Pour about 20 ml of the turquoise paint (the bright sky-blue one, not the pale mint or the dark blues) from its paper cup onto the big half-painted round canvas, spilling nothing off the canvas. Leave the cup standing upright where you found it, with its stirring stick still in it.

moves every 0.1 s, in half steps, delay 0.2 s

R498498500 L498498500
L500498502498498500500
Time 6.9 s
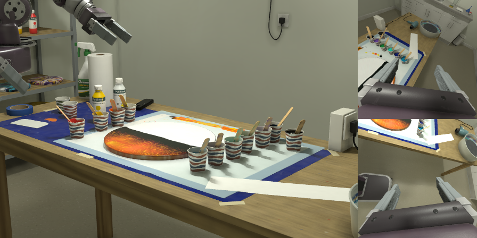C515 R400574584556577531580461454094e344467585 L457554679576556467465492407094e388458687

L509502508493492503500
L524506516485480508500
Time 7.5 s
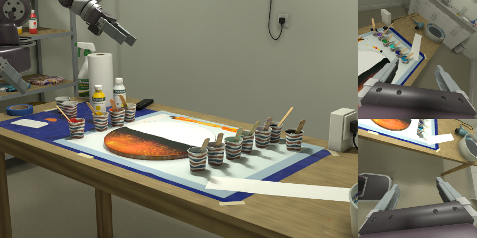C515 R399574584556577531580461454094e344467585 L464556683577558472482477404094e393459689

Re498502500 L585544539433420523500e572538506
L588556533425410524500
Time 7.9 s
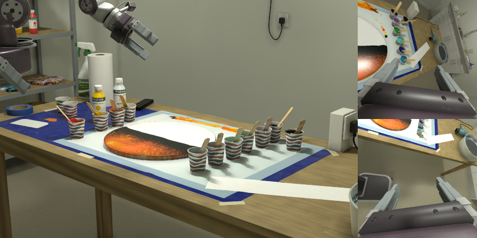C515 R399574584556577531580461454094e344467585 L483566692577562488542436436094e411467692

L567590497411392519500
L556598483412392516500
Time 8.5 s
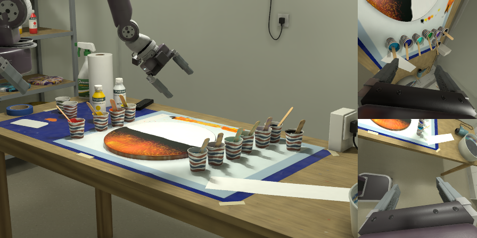C515 R400574584556577531580461454094e344467585 L502596688565576507552449568094e437488684

L498580449444422509500
L494566454452434508500
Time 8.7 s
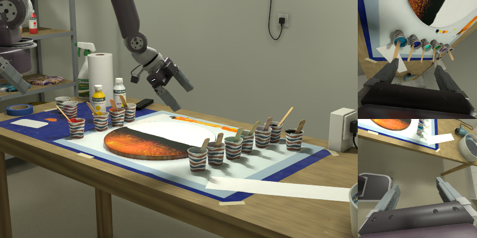C515 R400574584556577531580461454094e344467585 L503603684561579508533465588094e439492682

L493552460463448506500
L493536470473464504500
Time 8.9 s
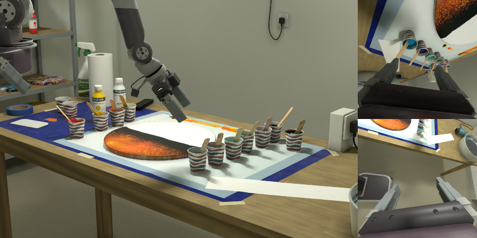C515 R400574584556577531580461454094e344467585 L504611679556582509509483598094e443499678

L493518483486480502500
L495504493
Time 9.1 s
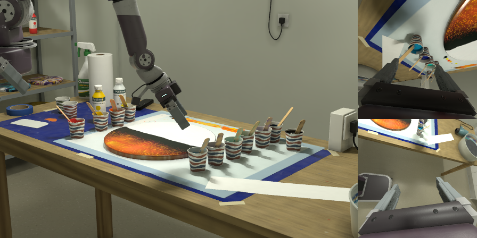C515 R400574584556577531580461454094e344467586 L503617675553584508491496600094e445504675

hold
hold
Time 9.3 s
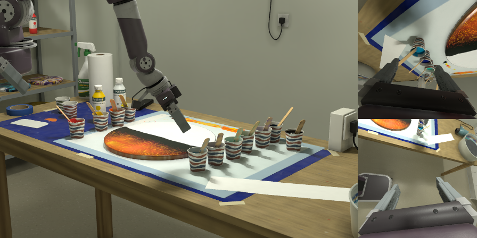C515 R400574584556577531580461454094e344467586 L503619674552585508486500599094e445506674

hold
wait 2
L496496501
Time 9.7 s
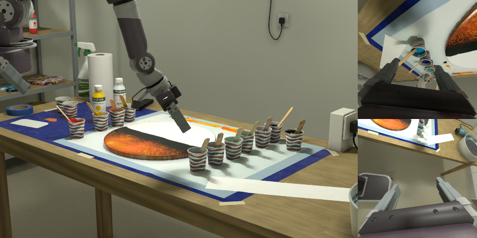C515 R400574584556577531580461454094e344467585 L503618674552585507486500599094e445506673

hold
hold
L498500500500500500476
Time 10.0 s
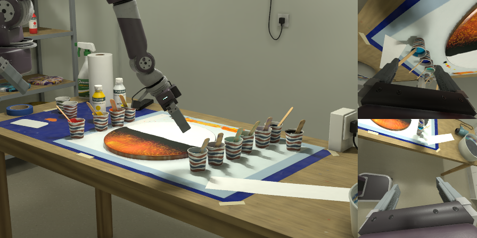C515 R400574584556577531580461454094e344467585 L503618674552585507486500599094e445506674

L498512500501500496500
L500528500502500490500
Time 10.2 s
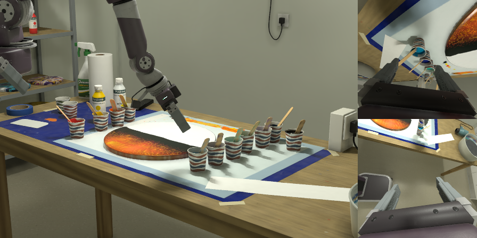C515 R400574584556577531580461454094e344467585 L503618674553585507486500599094e445506674

L504548503501498482500
L506564503502498478500
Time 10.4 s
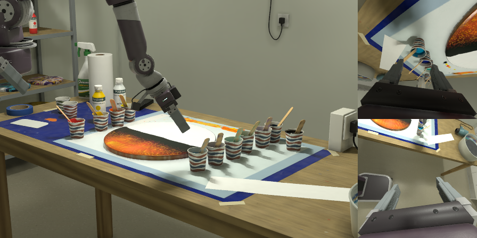C515 R400574584556577531580461454094e344467585 L503620674554584508486500599070e445507673

L510578504502498474500
L515584505505500470500
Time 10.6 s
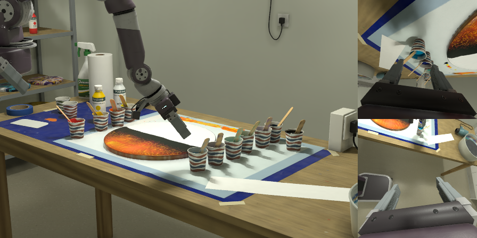C515 R400574584556577531580461454094e344467585 L504628674561579509485500599070e447517673

L529582507505500472500
L539570507502500476500
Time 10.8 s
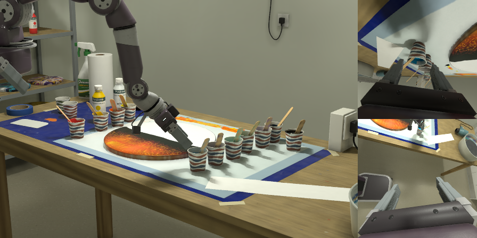C515 R400574584556577531580461454094e344467585 L505635675566574510485500599070e447522672

L535548506
L524526504501500494500
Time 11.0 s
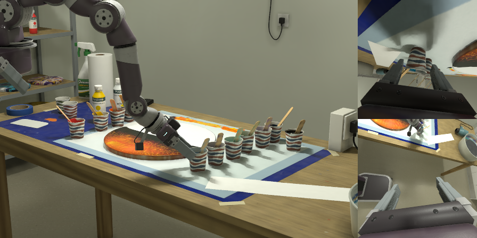C515 R400574584556577531580461454094e344467586 L509643676573568512485500599070e448535672

L516512503
L510506502
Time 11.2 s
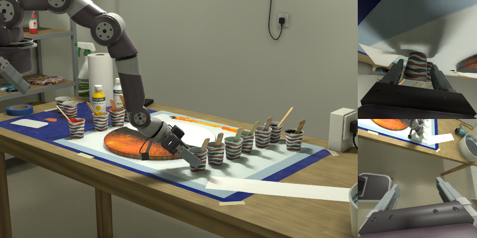C515 R400574584556577531580461454094e344467586 L513648676575565512485500599070e447544673

L504504501
hold
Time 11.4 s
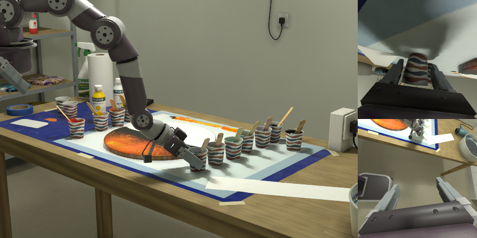C515 R400574584556577531580461454094e344467585 L515650677576564512485500599070e447548673

hold
hold
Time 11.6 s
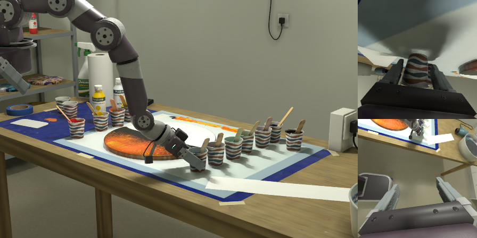C515 R400574584556577531580461454094e344467585 L515650677576564512485500599070e447548673

L496496501500500500497
L496496501500500500496
hold
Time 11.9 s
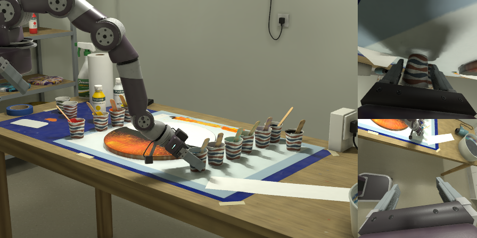C515 R400574584556577531580461454094e344467585 L515650677576564512485500599070e447548673

L498498500500500500497
hold
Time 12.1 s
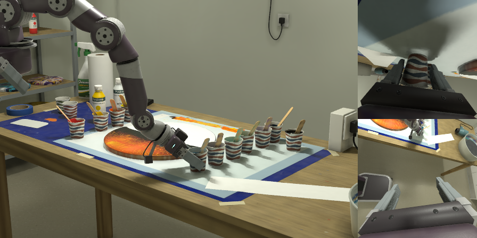C515 R400574584556577531580461454094e344467585 L515650677575564512485500599066e447548673

L498498500500500500497
hold
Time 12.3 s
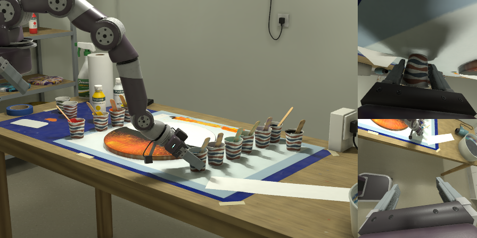C515 R400574584556577531580461454094e344467585 L515650677575565512485500599063e447548673

L498496500500500498497
hold
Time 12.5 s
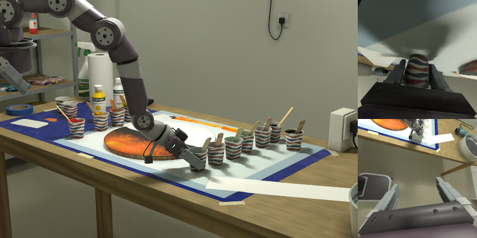C515 R400574584556577531580461454094e344467585 L515650677575565512485500599060e447548673

hold
hold
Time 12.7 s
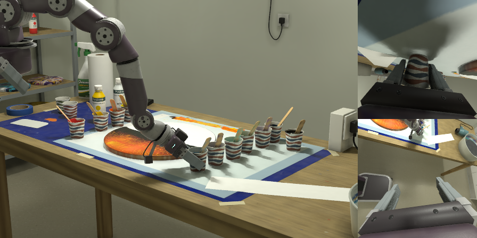C515 R400574584556577531580461454094e344467585 L515650677576564512485500599060e447548673

L498498500500500500497
hold
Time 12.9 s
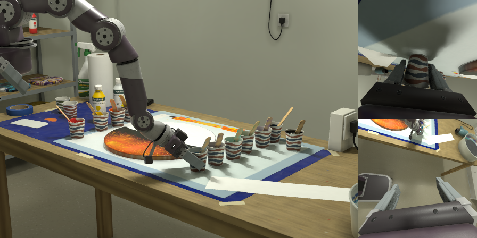C515 R400574584556577531580461454094e344467585 L515650677576564512485500599058e447548673

hold
L498480500
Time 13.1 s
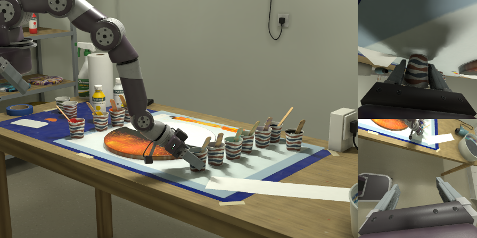C515 R400574584556577531580461454094e344467585 L515650677576564512485500599058e447548673

L498460500500500500497
L500434502
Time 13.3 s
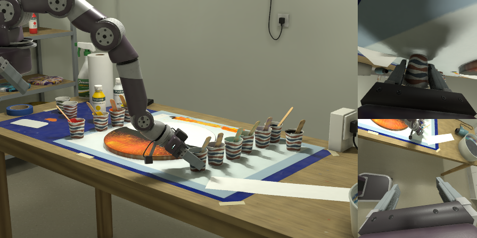C515 R400574584556577531580461454094e344467585 L515650677576564512485500599057e447548673

L497420508
L491414529504500503500
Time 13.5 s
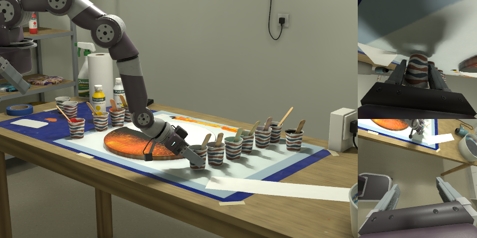C515 R400574584556577531580461454094e344467585 L515646677576564512485500599056e448544673

L483420554509500506500
L476448579513500508500
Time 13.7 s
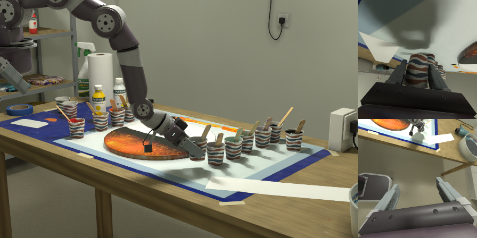C515 R400574584556577531580461454094e344467585 L515639677576564512485500599055e448536674

L471478597515500509497
L468500606514498511496
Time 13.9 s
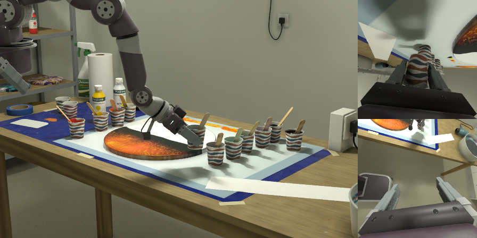C515 R400574584556577531580461454094e344467585 L513630682574566514485497599055e448527677

L468506606514498511508
L466508606514498511508
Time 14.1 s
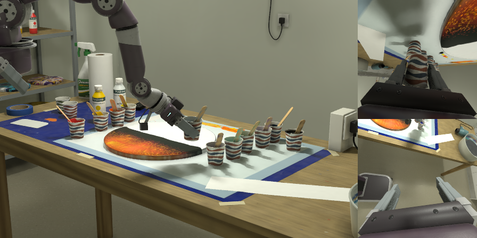C515 R400574584556577531580461454094e344467585 L510628692572567517485491599055e447523683

L464506605517500509500
L464506605517500509508
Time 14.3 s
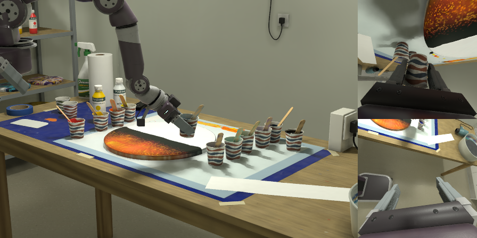C515 R400574584556577531580461454094e344467585 L507629703569569520485486598053e447523690

L466506606516498511500
L466506608516498511500
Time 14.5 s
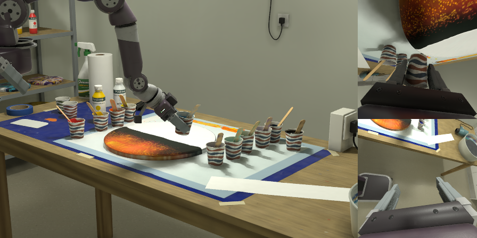C515 R400574584556577531580461454094e344467585 L504630714567570524486480597053e446523697

L466506608518500511500
L466506606518500511500
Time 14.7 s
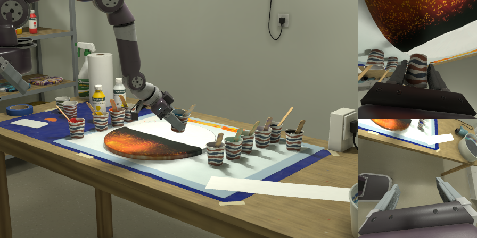C515 R400574584556577531580461454094e344467585 L500631725564571528487474596053e444524703

L466506604518498511500
L467504602518498511500
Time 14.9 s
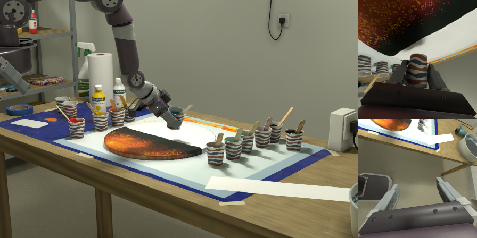C515 R400574584556577531580461454094e344467585 L497632736561572532488468594053e442525710

L468504596516498511500
L474502581515500509500
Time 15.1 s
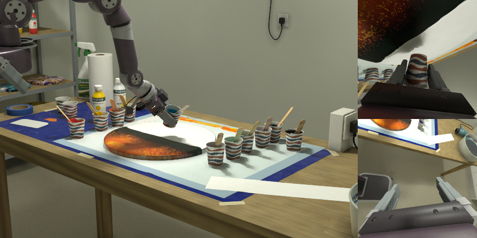C515 R400574584556577531580461454094e344467585 L494633747558573537490462592053e440526716

L479500561511500508500
R498500500 L488498534
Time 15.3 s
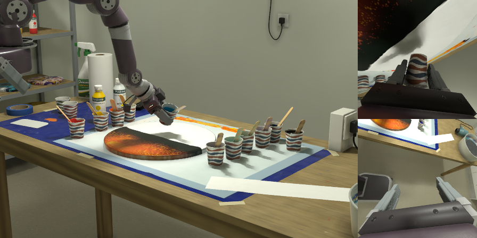C515 R400574584556577531580461454094e344467585 L490634757555573541491456589053e437527721

hold
hold
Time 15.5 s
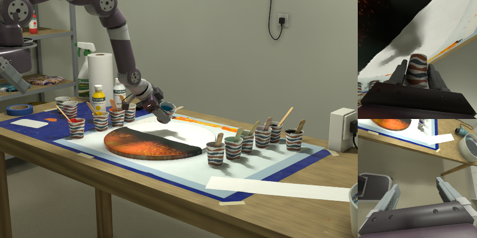C515 R400574584556577531580461454094e344467585 L488635764553573544493452588053e436529724

L498496498
hold
